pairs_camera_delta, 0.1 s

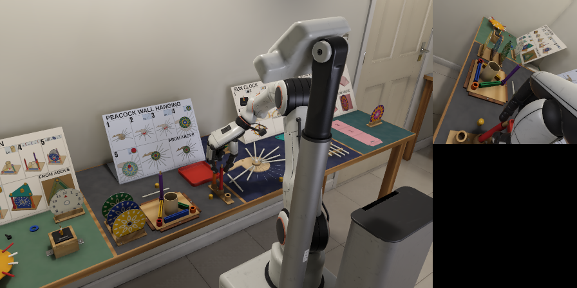R 16 98 1475, -7 88 48, -97 5 -23, 10, tips 21 43 177, 22 86 179, 8 61 105, -14 57 94, -30 55 85. Base. Camera 923, 2 -88 -48

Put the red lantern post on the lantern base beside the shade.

position x=+0 y=+0 z=+0 grip=-6 thumb thumb_x=+0 thumb_y=+4 thumb_z=+0 index index_x=+1 index_y=-7 index_z=+0 middle middle_x=+0 middle_y=+0 middle_z=+0 ring ring_x=+0 ring_y=+0 ring_z=+0 little little_x=+1 little_y=+0 little_z=+0 | base forward=+0 left=+0 turn_left=+0.0
